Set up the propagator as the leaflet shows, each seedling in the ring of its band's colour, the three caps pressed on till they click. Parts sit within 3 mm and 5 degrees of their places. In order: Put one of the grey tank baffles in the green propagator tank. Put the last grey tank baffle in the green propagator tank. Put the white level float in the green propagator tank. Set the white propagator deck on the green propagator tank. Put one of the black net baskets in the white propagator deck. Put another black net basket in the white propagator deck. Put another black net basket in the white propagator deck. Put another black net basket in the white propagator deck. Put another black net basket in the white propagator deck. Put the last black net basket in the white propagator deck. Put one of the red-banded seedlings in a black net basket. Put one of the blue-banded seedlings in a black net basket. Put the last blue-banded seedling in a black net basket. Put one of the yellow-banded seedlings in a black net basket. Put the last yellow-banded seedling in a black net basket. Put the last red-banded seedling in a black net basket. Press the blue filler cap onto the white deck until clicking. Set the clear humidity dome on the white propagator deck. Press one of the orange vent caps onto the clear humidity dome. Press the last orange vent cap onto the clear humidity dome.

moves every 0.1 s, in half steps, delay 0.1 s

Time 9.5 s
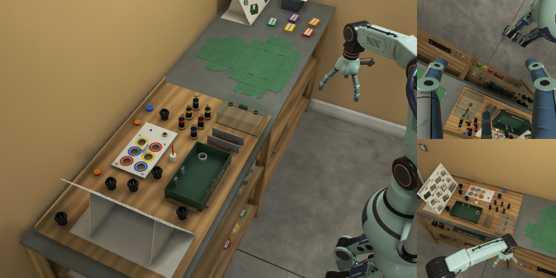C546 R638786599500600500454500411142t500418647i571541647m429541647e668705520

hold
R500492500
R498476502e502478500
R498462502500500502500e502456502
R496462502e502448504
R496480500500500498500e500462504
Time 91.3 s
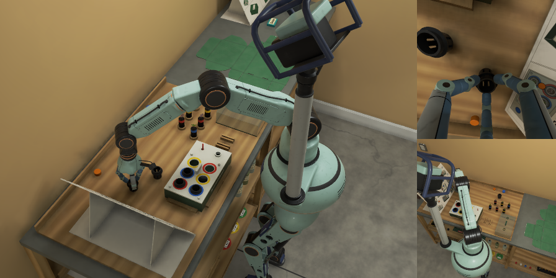C546 R433847527500600500430500428030t500478646i521511647m479512647e509743540

R506466501
R528452501
R552444500
R573444502
R585450503
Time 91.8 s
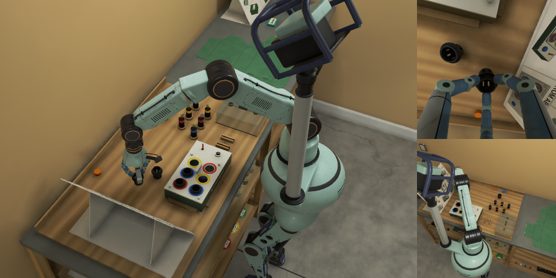C546 R443835528499600500430500428030t500478646i521511647m479512647e518728541

R591458502
R595462502
R597466501i482492491
R597466501500500498500
R597470503
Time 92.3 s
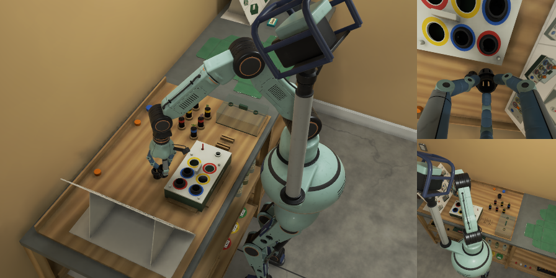C546 R467825528499600500430499428030t500478646i520511647m479512647e534713544

R599476503
R601484503
R599492501
R587512503
R571532502
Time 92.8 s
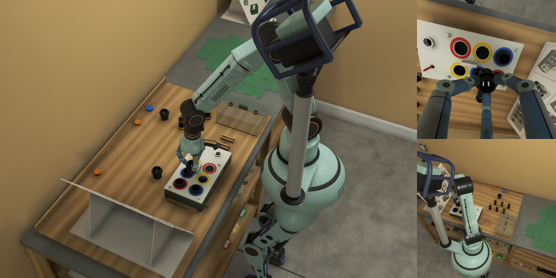C546 R493821528499600500430499428030t500478646i520511647m479512647e555700547

R542540499
R516536500t500511496i481493491m518490491
R504522500
hold
hold
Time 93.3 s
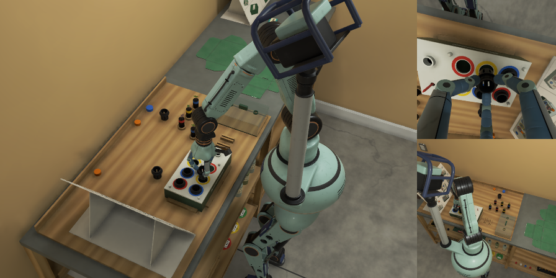C546 R501829528500600500430500428030t500479646i520512647m479512647e555700547

Rt500506498i486495494m513493494
R500500500
R500504502498500502500
R502508502496500504500t500507497
R502512502497500506500
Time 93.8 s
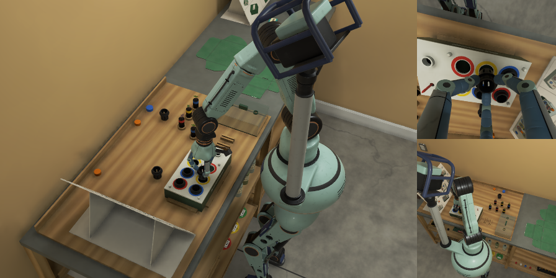C546 R501829529499600499430499428031t500478646i520512647m479512647e556700547

R502516500
R502522500
R500526500
R500532500
R500534500
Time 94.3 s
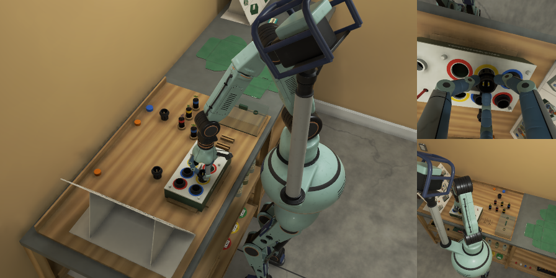C546 R502835529497600498430496428031t500478646i520512647m479512647e553701546

R500530500
R500520500m514494493
R500510500
hold
hold
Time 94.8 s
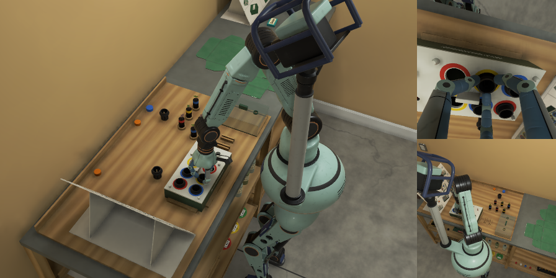C546 R502841529497600498430496428031t500478646i520512647m479512647e547704545

Rt500503499i493497497m507497497
Rt500499500i500499500m500500501
Rt500498500i502501500m498501500
Rt500496500i504502500m496502500
Ri503502500
Rm499501500
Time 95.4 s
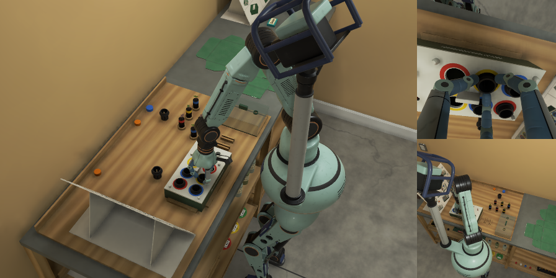C546 R502841529496600498430496428038t500475646i523514647m476514647e547704545

Rt500498500
hold
R500492500
R500478500
R494464503t500499501i501500500
R481458506
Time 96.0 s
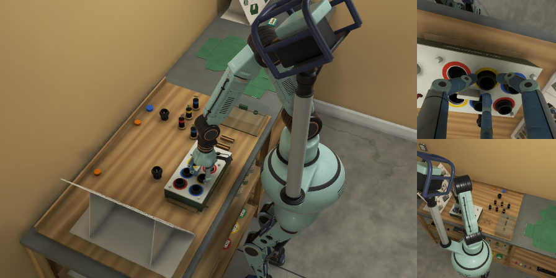C546 R501836529496600498431496428040t500472646i524514647m476515647e551702546

R457462513t500498500i502500500m498500500
R430476522
R412490528502500498500t500497500i502501500m497501500
R405502531t500498500
R405510531502500498500t500497500i502502500m498502500
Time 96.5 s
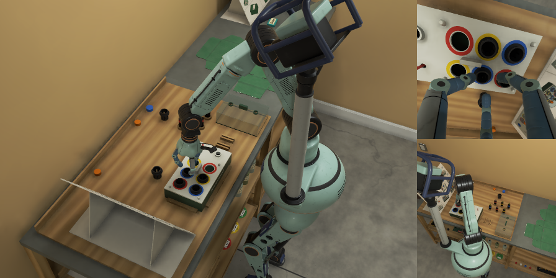C546 R485830534498600499431497428044t500470647i526515647m474515647e547704548

R405514531m499501500
R409518530502500500500t500498500i502501500m498501500
R414520527502500500500
R428524522t500499500i502501500
R453524515
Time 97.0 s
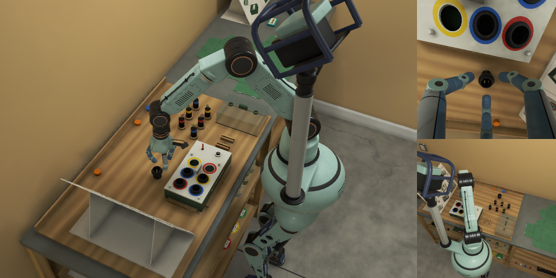C546 R460835542500600499431500428050t500467647i528516647m471516647e529716549

R477518509
hold
R500502500500500500500
hold
hold
R498520498
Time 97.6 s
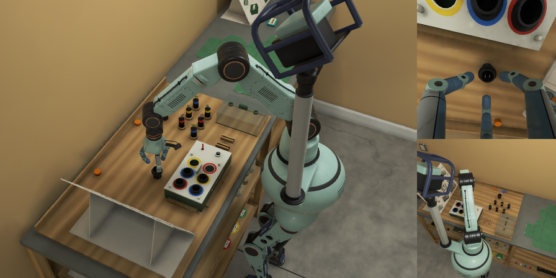C546 R456838544500600499431500428052t500466647i530517647m471517647e524721550

R498538496t500501500i499499500m501500500
R498542498t500504499i494496498m506497498
R500534500t500503500i497498500m503499500
R500520500t500505499i493496498m506496498
Rt500499500i500501500m499500500
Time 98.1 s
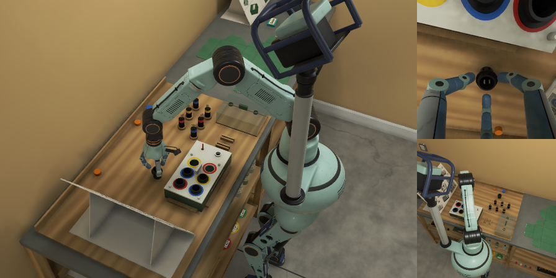C546 R455846543500600500431500428044t500469646i526515646m474515646e520725549

Rt500499500i501501500
Rt500503501i498499501m502499501
R502500500502500500500t500504501m503499501
Rt500504500
Rt500505500i496497500m504498500
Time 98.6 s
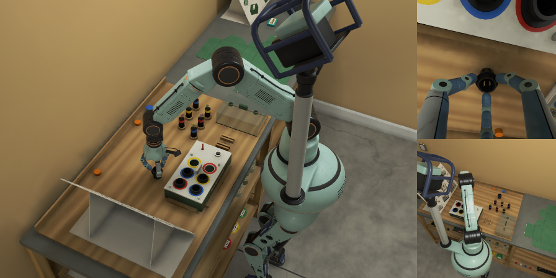C546 R456847543500600500430500428037t500473647i523513647m477513647e520726549

Rt500505500i496497500m504497500
Rt500505500i496497500m504497500
Rt500501500i499499500m501499500
Rt500506498i493496497m507496497
Rt500511495i487492493m513493493
Rt500514494i483490491m517490491
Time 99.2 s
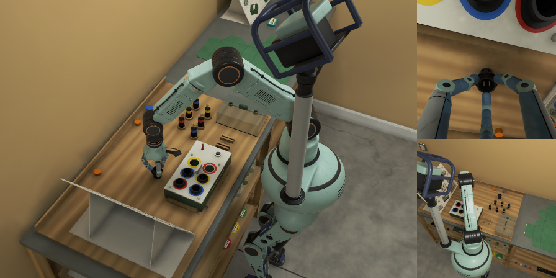C546 R456847543500600500431500428030t500477647i520511647m480512647e520726549

Rt500513494
Ri482492491
Rt500512495
hold
hold
R500484500
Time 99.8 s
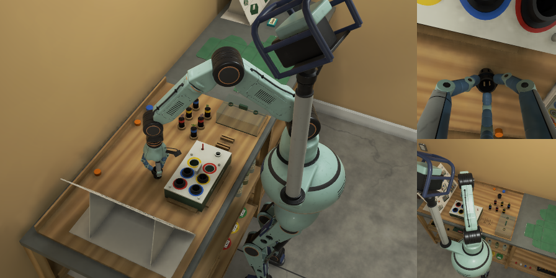C546 R456847543500600500431500428029t500478646i521511647m481513647e520726549

R502466500500502500500
R512444503500504500500
R529430505500510500500i481493491
R553432508500518500500
R576444512500524500500
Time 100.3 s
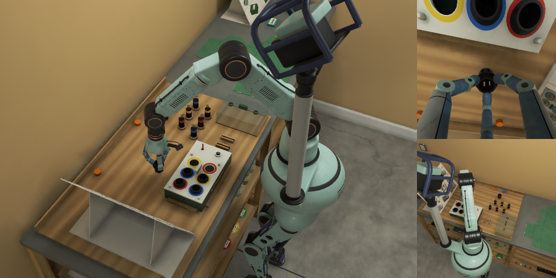C546 R459836544500600500428500431029t500478646i520511647m480513647e527718550

R590462516500528498500
R596478518498532498500
R596490518500532498500
R590498516500528498500
R566508511500522498500
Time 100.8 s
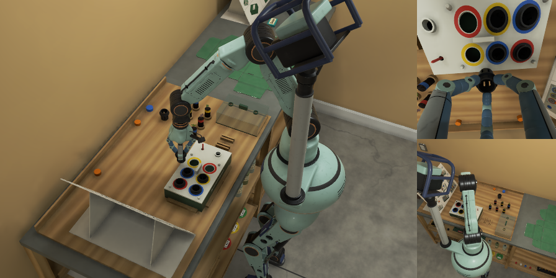C546 R485826548499600500411499455029t500478646i520512647m480513647e550703553

R539514506500514498500t500511495m516488491
R516512502500506498500
R504504502
hold
hold
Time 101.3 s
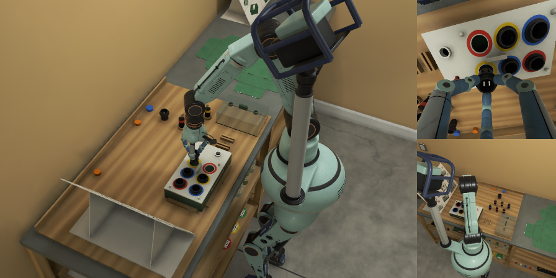C546 R493829549500600500407500463029t500478646i520512647m480512647e552702553

R502506500498500502500
R502512500499500506500
R502518500499500506500
R502526500
R500536500
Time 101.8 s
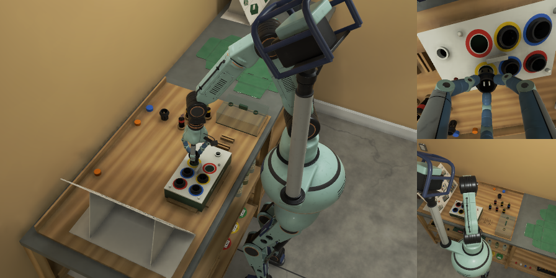C546 R493831549497600499407497463029t500478646i520512647m480512647e551702554

R498540500
R500536500
R502528500
R502516500
R500504500
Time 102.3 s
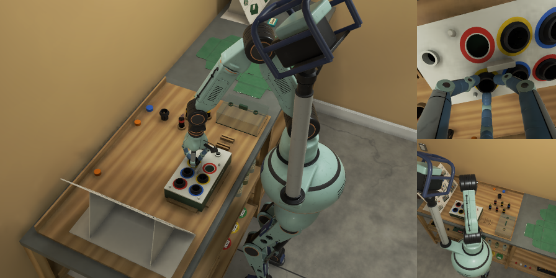C546 R493840549497600499407497463029t500478646i520512647m480512647e544705553

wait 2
Rt500505498i490496496m508494496
Rt500501500i499500500m501500500
Rt500498500i502501500m498501500
Rt500496500i504502500m496502500
hold
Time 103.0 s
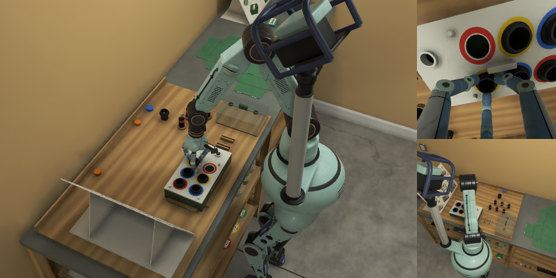C546 R493841549497600499407496463034t500476646i522513647m478513647e544706553

Rm498501500
hold
Rt500499500
R500492500
R500478500
R495470509t500499501
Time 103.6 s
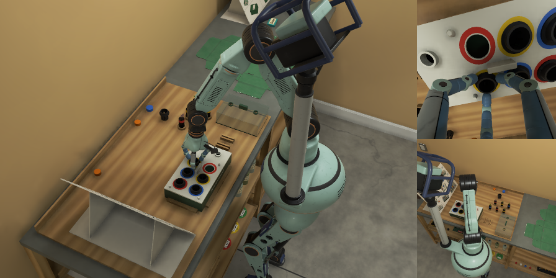C546 R493840549497600499407496463039t500473646i524514647m476514647e545705553

R489472525m499500500
R477478549t500498500i501501500
R468484572
R461488589502500498500t500498500i502501500m498501500
R458490595t500499500
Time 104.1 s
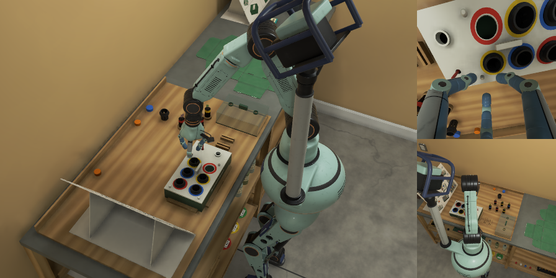C546 R489833559497600498407496463041t500471647i524514647m476514647e547704557

R456492595t500499500i502501500
R456494595502500500500t500499500
R458496597t500498500m499501500
R458496597502500498500
R458498595t500498500i501501500m498501500
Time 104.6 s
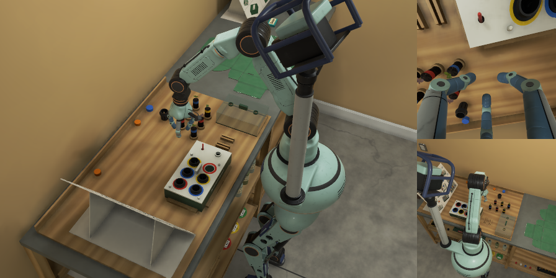C546 R477831586498600499407498463045t500469647i526516647m474515647e540710568

R456500595t500499500
R456502597504500500500t500499500i502501500m498501500
R456504597t500499500
R458512593502500500500t500498500
R461520587
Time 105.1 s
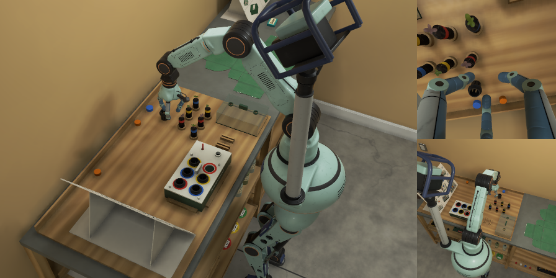C546 R464832615500600499407500463050t500467647i528517647m471517647e529724583

R469526570
R481530542502500500500
R490524519
R497512506
hold
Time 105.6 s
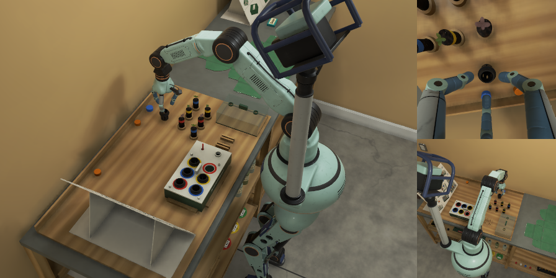C546 R458838628501600500407500463051t500466647i529517647m471517647e524733589

hold
hold
R498520498
R498538498t500501500i499499500m501499500
R498542500t500504499i494496498m506496498
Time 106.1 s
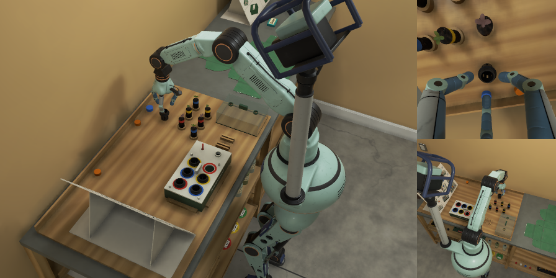C546 R458841628500600500407500463051t500466647i529517647m471517647e522735590

R498534500t500504500i498499500m502499500
R500520500t500505499i493496498m506496498
Rt500499500i501500500m499500500
Rt500499500i502501500
R500500500t500503501i497499501m502499501
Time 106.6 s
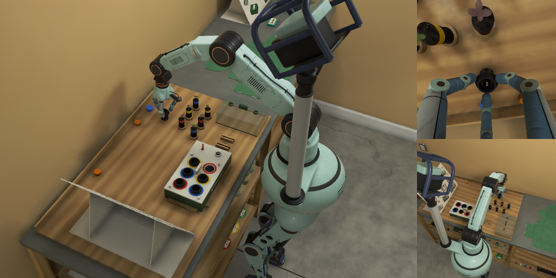C546 R458847628500600500407500463040t500471646i523513646m476514646e521737590

Rt500504501i497498501
Rt500504500
Rt500505500i496497500m504498500
Rt500505500i495497500m504498500
Rt500505500i495497500m504498500
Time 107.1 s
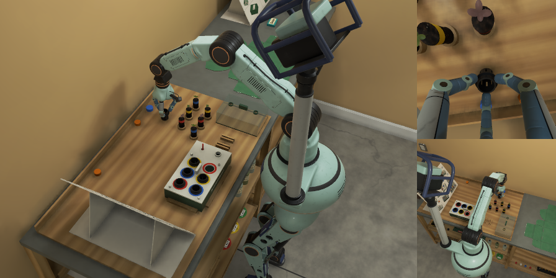C546 R458847628500600500407500463033t500475647i521512647m478512647e521737590

Rt500503499i496498498m503498499
Rt500507496i490494494m510494495
Rt500512494i484491491m516491492
Rt500513494i483491491m517491491
Rt500512495i482491491
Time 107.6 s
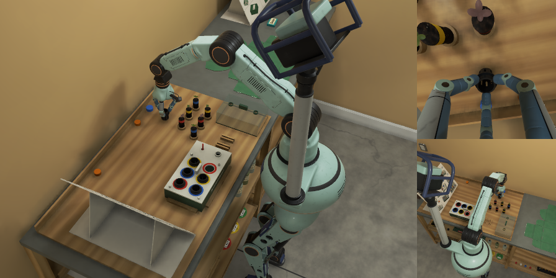C546 R458847628500600500407500463030t500477646i520511647m480512647e521737590

Rm516490491
hold
Ri482492491
hold
R500498500
R500484500
R500464500
R502438496
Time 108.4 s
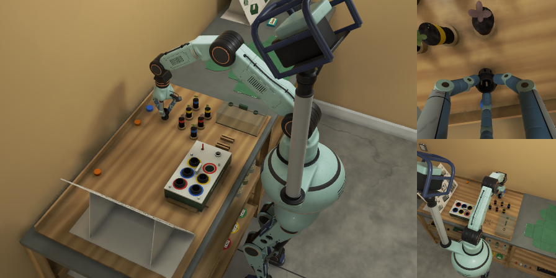C546 R458845628500600500407500463030t500477646i520511647m480512647e522735590

R507420491500502500500
R514412478500506500500
R522416463500508500500t500511496i481493491
R532440444500512500500
R542466427498514500500
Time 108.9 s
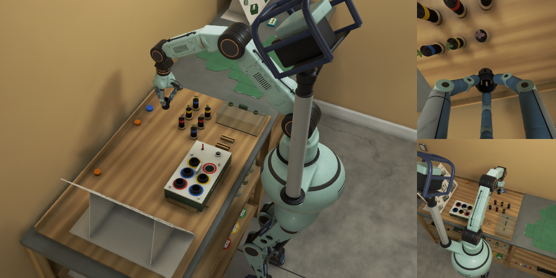C546 R461825623499600501406500466030t500477646i520511647m480512647e529724585

R549482416498516498500
R551488412500518498500
R550492410500520498500
R552492410498520498500
R554492410498518500500m518490491
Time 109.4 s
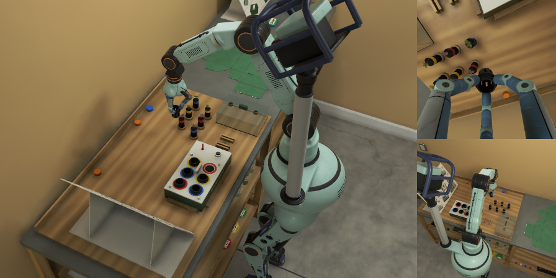C546 R475819598500600501401500484030t500478646i520512647m479512647e544707570

R553492412498518500500
R552490410498520498500
R552490410498520498500
R552492410498518498500
R552492410498518498500
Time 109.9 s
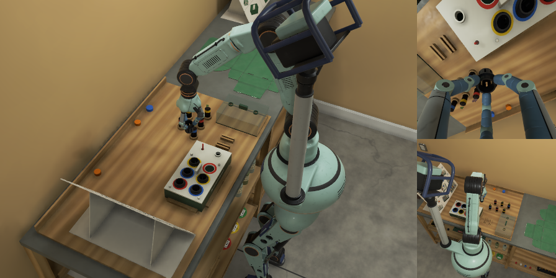C546 R490817574499600501400499502030t500478646i520512647m479512647e558699559

R550492410498518500500
R551492412498518500500
R549498414498518498500
R546510421498518498500
R534538440498514498500
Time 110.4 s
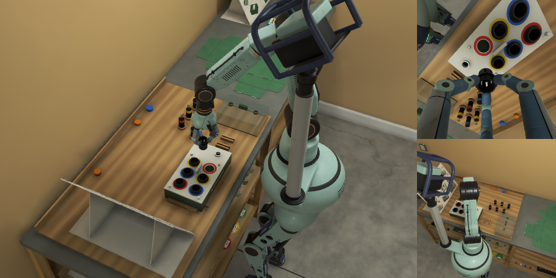C546 R502815552499600501402499517030t500478646i520512647m479512647e569696555

R522560459498508498500
R510558479
R503544492
R502524498
R500508500
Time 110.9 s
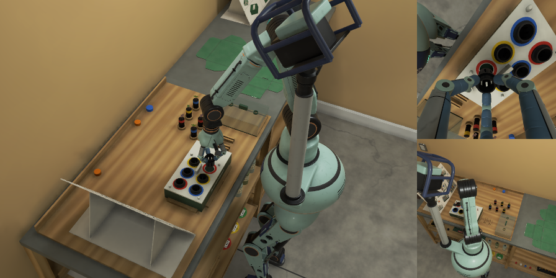C546 R508828542500600501403500524030t500478646i520512647m479512647e562698552

hold
R500500500
Rt500510497i481493491m519490490
R500504498500500504500
R500508496503500506500
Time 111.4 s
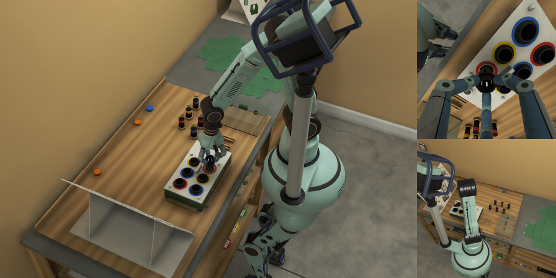C546 R508829542499600501403499524030t500478646i520512647m479512647e561698552

R500512496503500506500
R500516498502500504500
R500520500
R500524500
R500532500
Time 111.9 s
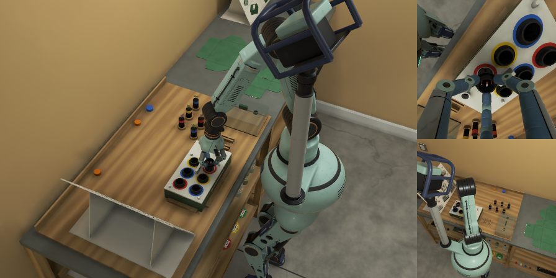C546 R508833541496600502403496524030t500478646i520512647m479512647e559699551

R500536500
R500530500
R500520500
R500510500
Ri480494491
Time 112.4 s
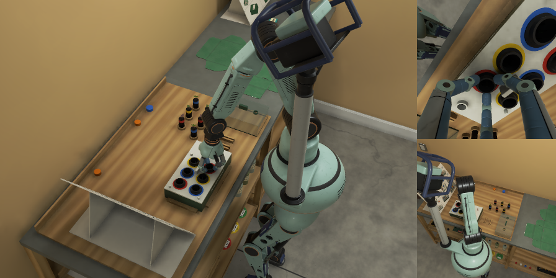C546 R508841541496600502403496524030t500478646i520512647m479512647e551702549

hold
Rt500511495i483490491m517490492
R500500500
hold
hold
hold
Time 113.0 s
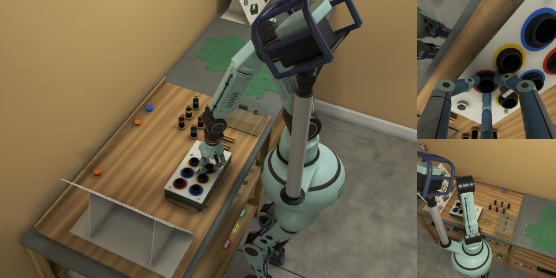C546 R508841541496600502403496524030t500478646i520512647m480513647e551702549

Rt500509496i485492493m514491493
Rt500504498i494496497m506496497
R500500502t500499500i501500500m499500500
Rt500497500i503502500m497502500
Rt500497500i503502500m497502500
hold
Ri502501500
R500488500t500499501m499500500
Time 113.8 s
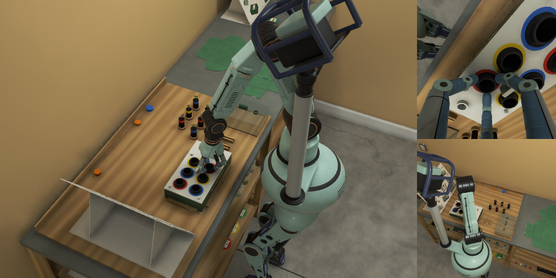C546 R508841542496600502403496524037t500475646i523514647m477514647e551702550

R500472502t500498501
R496460515m500499500
R486456536t500499500
R473464561
R465474584500502498500m499500500
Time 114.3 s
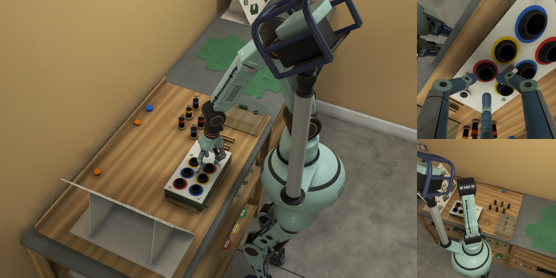C546 R507833545496600502403496524039t500473647i524514647m476514647e558699552

R460484595
R459492599500500498500
R459498599
R459500599t500499500
R459502601502500498500
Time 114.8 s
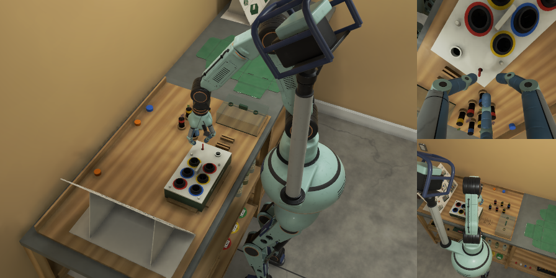C546 R496829570498600500403498525040t500472647i524514647m475514647e555701560

R459504601
R459506599
R458506597502500500500i501500500
R460508595
R462512591500500500500
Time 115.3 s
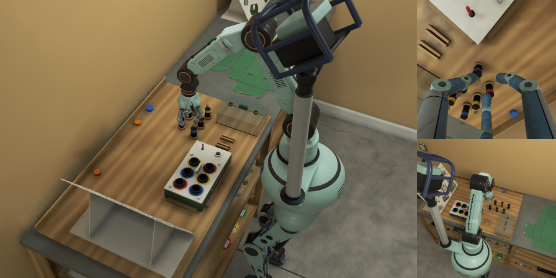C546 R484829600499600500403499524041t500472647i524514647m475514647e543709574

R472516572
R481518546502500500500
R490512523502500500500
R497504506
hold
